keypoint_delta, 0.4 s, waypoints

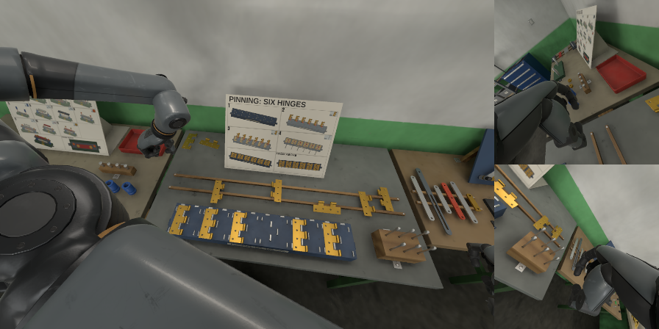R 538 497 56, 32 94 -9, 27 0 96, 6, tips 17 30 108, 25 62 109, 6 44 75, -13 41 66. L -287 494 411, 1 100 6, 100 0 -1, 13, tips 17 -25 108, 26 -66 109, 6 -44 75, -13 -40 67. Base. Head 26 54. Camera 675, 0 81 59, 100 0 0

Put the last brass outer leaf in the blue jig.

R500500500501500505499500496t500500500i501500500m500500500r500500500 L509535582496500501505500501t501501499i500507499m500500499r500500500 B500500500
